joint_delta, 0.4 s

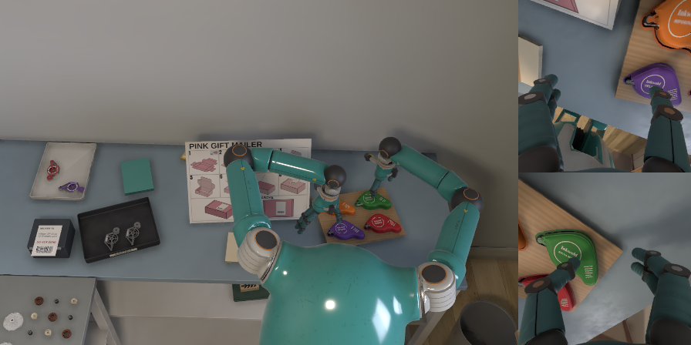R joints 101 44 -74 80 -99 87 -95, 586 -107 61, 10 -6 -99, 89 -44 12, 75, tips 0 -45 147, 12 47 147, -12 47 147. L joints 102 51 -74 121 -84 91 33, 358 84 82, -12 7 -99, 50 -86 -12, 126, tips 0 75 146, 12 -74 146, -12 -74 146. Torso joints 423. Base. Camera -684 114 1652, 61 11 -79, 21 -98 3

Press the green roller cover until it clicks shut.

R506502502504502505503504t500497499i500500500m500500500 L499500499499499499499500t500500500i500500500m500499500 B500500500
